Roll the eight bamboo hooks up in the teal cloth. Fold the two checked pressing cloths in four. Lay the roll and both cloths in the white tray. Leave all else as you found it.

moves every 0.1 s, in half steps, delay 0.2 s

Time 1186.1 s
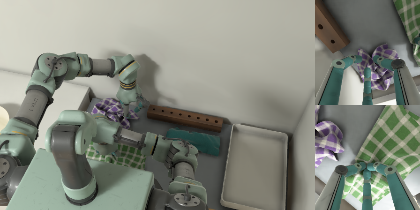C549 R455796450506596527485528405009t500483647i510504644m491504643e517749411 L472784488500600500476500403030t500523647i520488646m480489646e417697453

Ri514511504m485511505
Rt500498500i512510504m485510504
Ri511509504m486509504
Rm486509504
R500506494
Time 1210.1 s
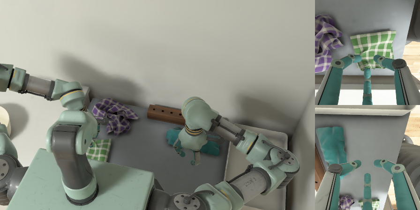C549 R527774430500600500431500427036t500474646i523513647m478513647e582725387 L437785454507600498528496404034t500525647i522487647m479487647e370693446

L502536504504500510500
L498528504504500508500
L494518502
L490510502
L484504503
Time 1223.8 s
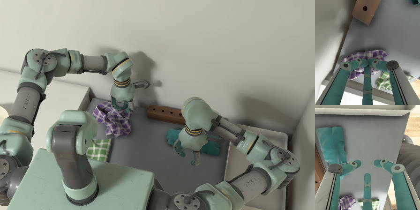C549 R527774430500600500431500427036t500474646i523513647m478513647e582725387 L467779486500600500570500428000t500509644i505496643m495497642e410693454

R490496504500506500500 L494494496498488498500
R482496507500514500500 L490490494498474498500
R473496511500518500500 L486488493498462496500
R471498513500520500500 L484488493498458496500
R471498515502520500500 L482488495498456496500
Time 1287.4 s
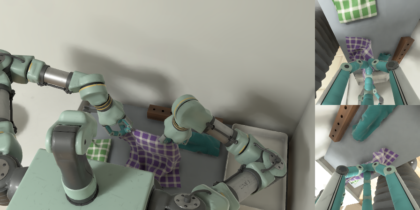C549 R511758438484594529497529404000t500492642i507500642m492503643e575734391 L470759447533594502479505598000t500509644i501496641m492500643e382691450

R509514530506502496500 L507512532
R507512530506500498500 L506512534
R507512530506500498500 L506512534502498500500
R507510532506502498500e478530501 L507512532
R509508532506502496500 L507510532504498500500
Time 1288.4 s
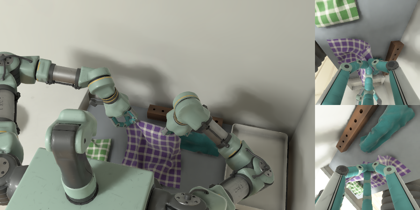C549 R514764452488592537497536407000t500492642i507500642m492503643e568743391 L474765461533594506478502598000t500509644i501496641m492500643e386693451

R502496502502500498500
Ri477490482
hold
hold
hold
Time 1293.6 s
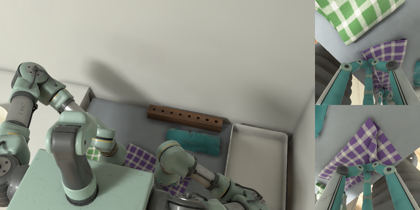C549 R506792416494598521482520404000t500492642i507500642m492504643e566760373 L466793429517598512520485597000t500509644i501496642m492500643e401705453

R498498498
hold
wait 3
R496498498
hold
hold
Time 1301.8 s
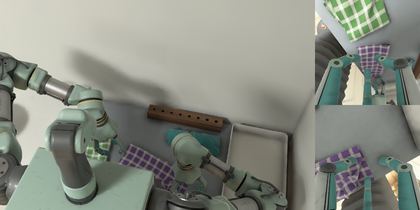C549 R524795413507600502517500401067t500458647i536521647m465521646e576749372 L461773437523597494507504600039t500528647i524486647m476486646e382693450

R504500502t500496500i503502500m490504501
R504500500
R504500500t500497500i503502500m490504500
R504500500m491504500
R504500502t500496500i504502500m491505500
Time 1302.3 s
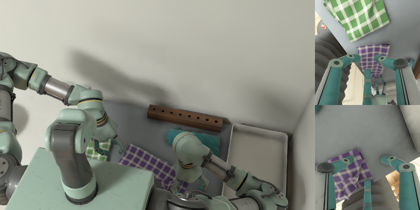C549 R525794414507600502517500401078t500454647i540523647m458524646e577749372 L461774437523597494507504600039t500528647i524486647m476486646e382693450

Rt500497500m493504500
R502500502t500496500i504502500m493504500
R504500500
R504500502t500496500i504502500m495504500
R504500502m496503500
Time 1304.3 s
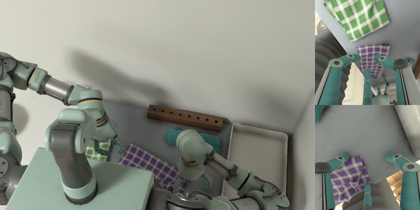C549 R528794415506600501517500401100t500442647i550529647m450529646e577749371 L461773437523597494507504600039t500528647i524486647m476486646e382693450

R500498498i501501500m502499501
R500490500498500498500
R500484500t500499500i502501500m501499501
R498478500496500498500m499500500
R498478498496500500500t500501500i500500499m500500499
R498484498496500500500t500506500i494496500m505497500
R498490496t500504500i498499500m502499500
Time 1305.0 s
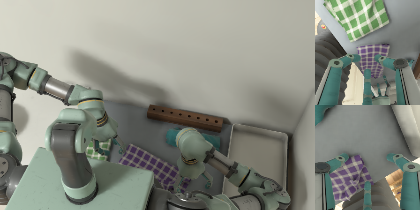C549 R528792416507600499517498401100t500442647i551529646m451528647e578746374 L461774438523597494507504600039t500528647i524486647m476486646e382693450

R496494496t500504500i495497500m505497500
R494496494t500511499i485491499m515491498
R492496494t500502500i496498500m502498500
R490496492t500502500i498499500m500499500
R488496491t500501500
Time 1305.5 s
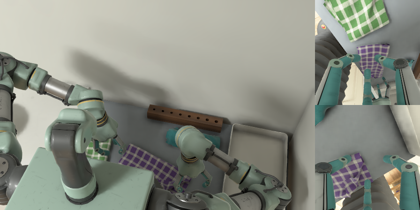C549 R527791415507600498517497401076t500452646i539523646m462522646e578744375 L461773437523597494507504600039t500528647i524486647m476486646e382693450

R488496489t500504500i498499500m502499500
R488498489i494497500m506497500
R488498489t500510499i485491497m516491497
R488498489t500501500i499499500m501500500
R490496492t500510499i490494498m510495498
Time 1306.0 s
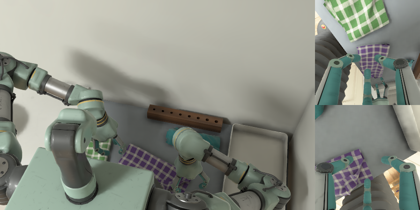C549 R525791413507600498517497401062t500458646i532519645m468518645e578744376 L461774437523597494507504600039t500528647i524486647m476486646e382693450

R490496492t500502500i502501501m497502501
R492496494t500505499i494497499m507496499
R494498494t500502501i501501501m499501501
R496498494t500505500i493496499m507496499
R496500496t500513497i484491495m515491495
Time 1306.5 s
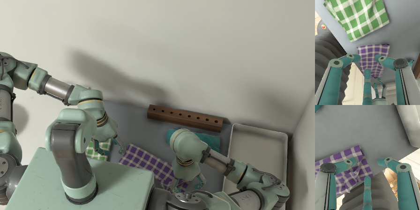C549 R523791412507600498517497401055t500463646i530517646m471517646e578744377 L461774437523597494507504600039t500528647i524486647m476486646e382693450

R498502496t500499500i502501501m497501501
R498506498
R500508498t500493502
R500510498
R500512498
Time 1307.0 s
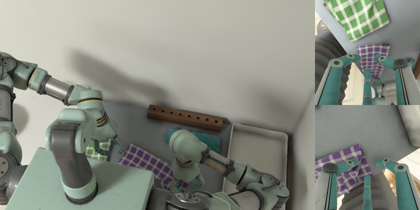C549 R523792412507600498517497401055t500464646i530517647m469517647e577745376 L461774437523597494507504600039t500528647i524486647m476486646e382693450

hold
hold
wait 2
R498500498
hold
R498502498
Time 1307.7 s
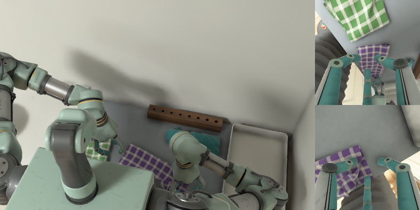C549 R523794412507600498517497401057t500463647i531518647m469518647e577747375 L461774437523597494507504600039t500528647i524486647m476486646e382693450

R500502498
R500504498
R500504498
R498504498
R498504498
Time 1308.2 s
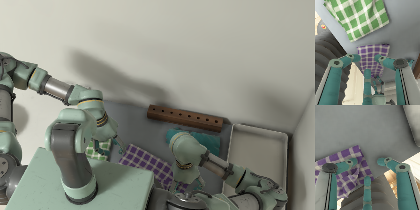C549 R523795412507600498517497401057t500463647i531518647m469518647e577747374 L461774437523597494507504600039t500528647i524486647m476486646e382693450

hold
R500502498
Rm499501501
hold
Rm498501501
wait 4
R500502498498500500500
hold
Rm497501501
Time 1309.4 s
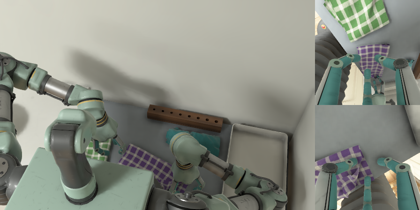C549 R523795412507600498517497401056t500464646i531518647m469518646e576748374 L461774437523597494507504600039t500528647i524486647m476486646e382693450

R500504498
hold
hold
Rt500499501
hold
hold
Rm497501501
R500502496498500498500
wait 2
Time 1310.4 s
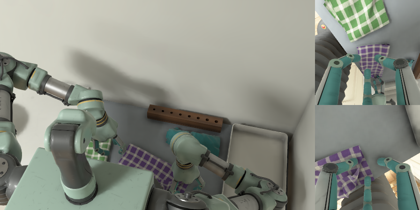C549 R523795412506600498517497401056t500464647i531518647m469519646e576748374 L461773437523597494507504600039t500528647i524486647m476486646e382693450

R500504498
Rt500496500i502501500m495501501
R502502498m495502501
R502502500t500494500i503502500m493502501
R504502500t500495500m493503501
Rt500494500i503502500m492504501
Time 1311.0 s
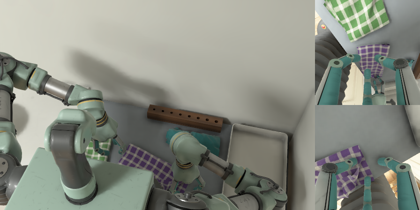C549 R523795412507600497517496401059t500462647i532519647m468518647e577747374 L461773437523597494507504600039t500528647i524486647m476486646e382693450

R504502500t500495501m492504501
R502502500t500494501i503502500m491504501
R504502500i503501500m491504500
Rt500493500i504502500m491505500
R504504500m492505500
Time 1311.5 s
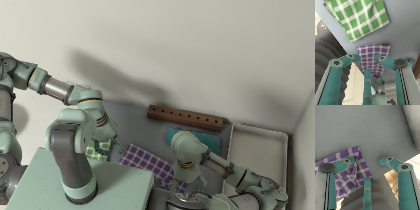C549 R524795413507600497517496401071t500456647i536521647m462521647e577747374 L461773437523597494507504600039t500528647i524486647m476486646e382693450

R504502502t500493500i503502500m492505500
R504502502
R504502500t500495500i503502500m492505500
R504502500i502501500
R504502500t500495500i503502500m494505500
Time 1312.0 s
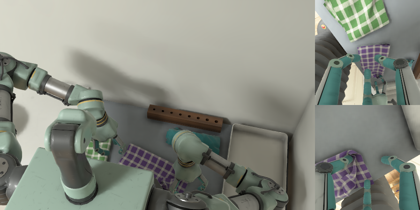C549 R525795413507600497517496401081t500451647i540523647m456524646e577747374 L461774437523597494507504600039t500528647i524486647m476486646e382693450

R504502500
R504502500t500495500i503502500m494505501
R504502500m495504501
R504502500t500495500i503502500m495505500
R504504500
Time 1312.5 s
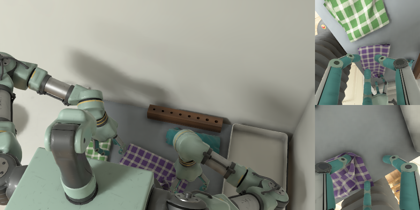C549 R526795414506600497517496401091t500445646i544526647m452527646e577747374 L461773437523597494507504600039t500528647i524486647m476486646e382693450

R504504500t500496500i503502500m495505500
R504502500
R504502500t500494500i503502500m495505500
R504502500
R504502500i502501500
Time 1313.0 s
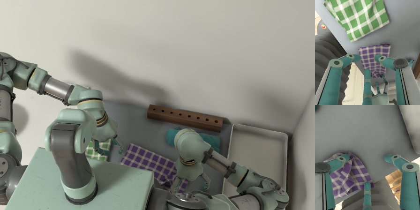C549 R527795415506600497517496401099t500442646i547528647m449529646e577747374 L461773437523597494507504600039t500528647i524486647m476486646e382693450

Rt500498500
R502504498t500499500m498503500
Rt500500501m499502501
Rt500504500i496497500m504498501
R500502496t500510500i490494500m511494501
Rt500515499i483490498m518490499
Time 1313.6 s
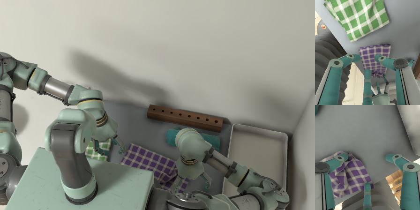C549 R527795415506600497517496401102t500441647i548528647m448530647e577747373 L461773437523597494507504600039t500528647i524486647m476486646e382693450

Rt500515499i484491498m520489499
Ri491495499m512493499
R500502498t500509499i494496499m508495499
Rt500507500i497498500m504498500
Rm502499500
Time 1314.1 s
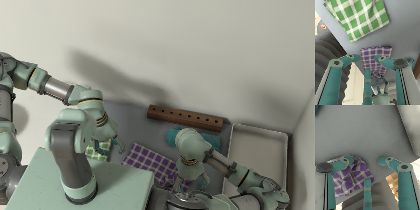C549 R527795415507600497517496401064t500457646i531518645m466520646e577747373 L461774438523597494506504600039t500528647i524486647m476486646e382693450

Rt500503501i500500501
Rt500502501i500500501
R500498498i501501501m499500501
R500494496t500498501i503502501m497501501
R500488496t500495501i507504501m495502501
R500482496t500494500i507504500m495503500
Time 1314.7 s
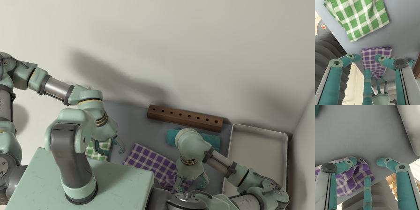C549 R527795415507600497517496401058t500462646i530517646m467519646e578747374 L461774437523597494507504600039t500528647i524486647m476486646e382693450

R500476498500504502500i505503500
R502472498502512504500
R506468498504520506500
R508466494504526506500
R512464495504526506500
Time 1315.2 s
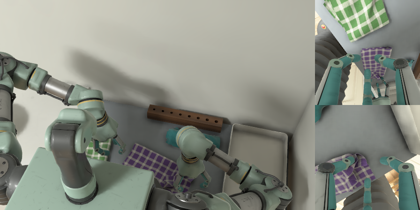C549 R528790415505600498510497401071t500456646i537521646m463522646e580743374 L461773437523597494507504600039t500528647i524486647m476486646e382693450

R512464495504526506500
R514466495504528506500t500502500i497498500m503498500
R512470495504528502500t500510498i487493497m513493497
R514474499502530500500t500505500i496498500m504498500
R514476501500530496500t500504500i495497500m505497500
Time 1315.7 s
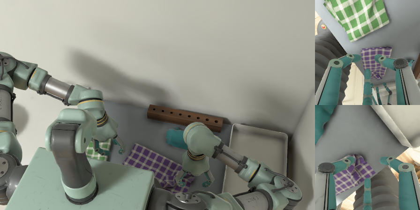C549 R531784414501600500490500400057t500462646i530518645m469518645e584738372 L461773437523597494507504600039t500528647i524486647m476486646e382693450

R514478501500530496500t500510498i489493497m511493497
R514478503500530496500t500502500i498498500m502498500
R516480503500530498500t500508498i490494497m510494497e506482504
R516480505500530498500t500498501i505503502m496503502e506484504
R514484505500526498500t500499501
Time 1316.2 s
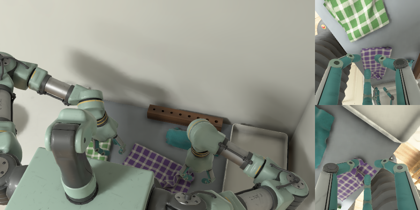C549 R534780415503600500469501405039t500470645i522513644m477513644e587732373 L461774437523597494506504600039t500528647i524486647m476486646e382693450

Rt500497502
Rm497501501
hold
hold
L512514505502500506500
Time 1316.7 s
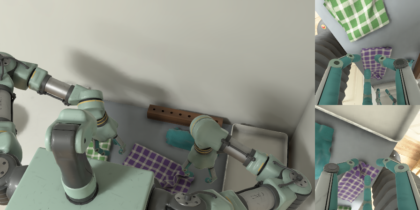C549 R535778416504600499460501408050t500467647i528516646m471516646e588730373 L461773437523597494507504600039t500528647i524486647m476486646e382693450

L524528509503498512500
L534540512503498516500
R500498498 L535542514503496516500
L534540512505496518500
L530538509505496518500
L528536507505498518500
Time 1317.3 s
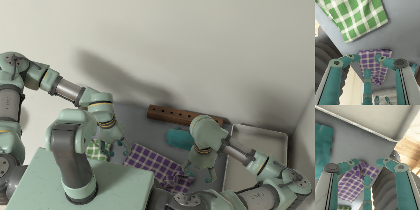C549 R536778416504600499460501408050t500467647i528516646m471516646e588730373 L467781440513599496504503600039t500528647i524486647m476486646e395695453

L524534505503498516500
L520532503503498514500
L518530503
L514526501504500506500
L510524500502500506500
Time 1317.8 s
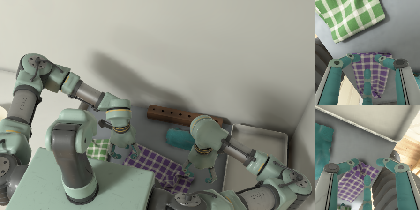C549 R536778416504600499460501408050t500467647i528516646m471516646e588730373 L472788442502600499503501600039t500528647i524486647m476486646e408699454

L506520500502500504500
L502516500
L498512498
L498510498
L498508498
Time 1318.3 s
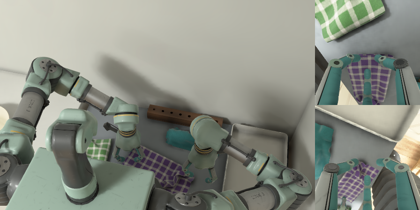C549 R536778416504600499460501408050t500467647i528516646m471516646e588730373 L473793442499600500503500600039t500528647i524486647m476486646e412701454

L498506498
hold
hold
hold
hold
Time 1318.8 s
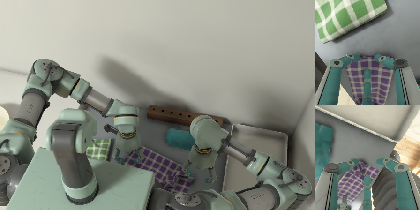C549 R536778416504600499460501408050t500467647i528516646m471516646e588730373 L473795442500600500503500600039t500528647i524486647m476486646e412703453

L498500500
L498502500
L498506498
L498506498
L498506498
L498508498
L498506498t500494498i492505497m508504497
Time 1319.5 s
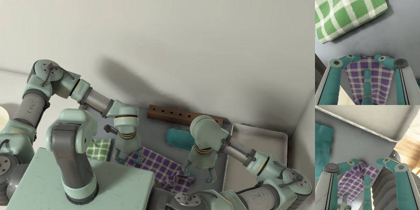C549 R536778415504600499460501408050t500467647i528516646m471516646e588730373 L473795442499600500503500600039t500528646i524486646m476486646e412703453

L500504496t500487495i483510493m517510493
Lt500479491i474515486m526515486
L502502494t500478489i474515483m526515483
L502500494t500484493i482510489m518510489
L502500494t500488495i485507491m515509491
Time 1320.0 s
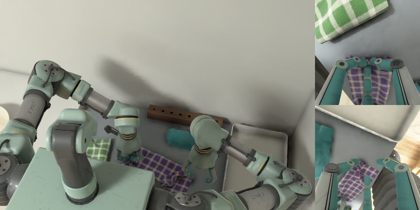C549 R536778416504600499460501408050t500467647i528516646m471516646e588730373 L474796442499600500503500600003t500512640i508497639m493496639e413704453

L502502496i485507491
L502504496t500488494i484508490m515509490
L502506496t500488495i485507491m515509491
L502504494t500486493i483508489m517510489
Lt500484491i480510486m519512486
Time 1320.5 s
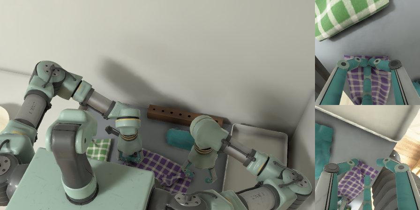C549 R536778415504600499460501408050t500467647i528516646m471516646e588730373 L475796441500600500502500600002t500511642i508497641m493495641e414704453

L502504494t500484491i479511485m520513485
L502504494t500483491
L502504494m521513484
L502504494t500483490i479511484
L502504494i478512484
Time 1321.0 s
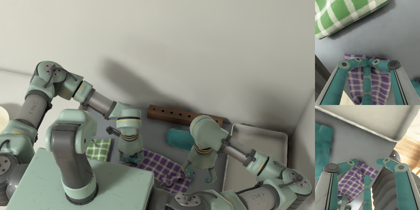C549 R536778415504600499460501408050t500467647i528516646m471516646e588730373 L475796441500600500502500600002t500510642i507497641m493494642e415704453

L502504494
L502504494
L504504494t500483490m521514483
hold
hold
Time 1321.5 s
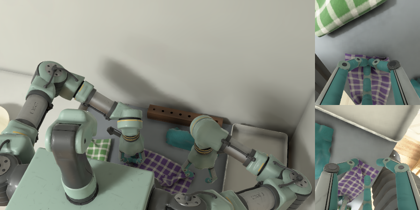C549 R536778415504600499460501408050t500467647i528516646m471516646e588730373 L476796440500600500503500600002t500510643i507497642m493495642e416704453

hold
L498504496
hold
Li478512483
Lm522514483
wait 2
R478498493498512496500t500498500i502501500m498501500 L496496498498500496500
R461498488498522492500t500497500i503502500m497502500 L496490498498500492500
R445496485497530488500t500497500 L494488498497500488500t500482489
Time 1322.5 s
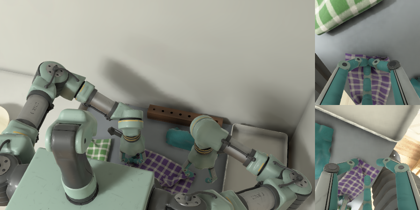C549 R535778415504600499459501409051t500467647i529516646m471516646e588730374 L477796440500600500503500600002t500511643i507497642m493495642e416704453

R443496485497532486500t500496500i503502500m497502500 L494486498497500486500
R445496485497534486500 L494488500497500484500i478512482
R447496484497534488500t500497500i503502500m497502500 L496492500497500480500
R451496486499534488500 L496496500495500478500
R453498488499534488500t500497500i503502500m497502500 L496496498495500478500
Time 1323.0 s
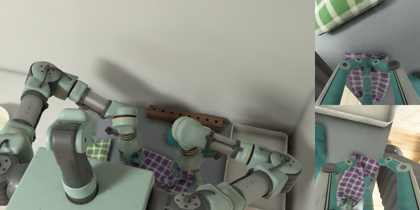C549 R524778412513599495438504421062t500461647i533519646m467519646e581726387 L477794440511599497503502600001t500510643i507497642m493495642e408705453

R454498490497534488500 L496496498493500476500
R456498492497534488500t500497500i503502500m497502500e453482556 L496496500495500476500t500482489
R460498494497534488500e454482552 L494498500493500476500
R462498496497534488500t500497500i503502500m497502500e454482548 L496498498495500476500
R466498498497534488500e454480546 L496498498495500476500
